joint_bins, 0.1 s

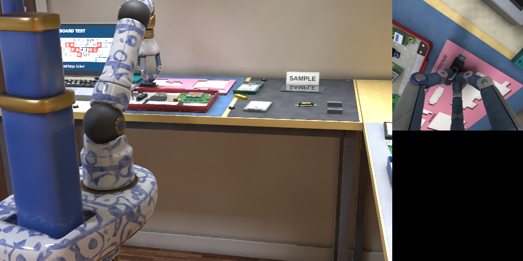R joints -5 35 30 66 -17 84 15, 556 201 840, -1 -1 -100, 96 29 -1, 5, tips 0 -18 146, 3 4 145, -8 4 143. Torso joints 281. Base. Camera -1002 -907 1261, 82 48 -31, 50 -87 -3

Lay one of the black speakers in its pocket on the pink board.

128 128 128 128 128 128 128 0 128 128 128 128 128 128 128 128 128 128 128 128 128
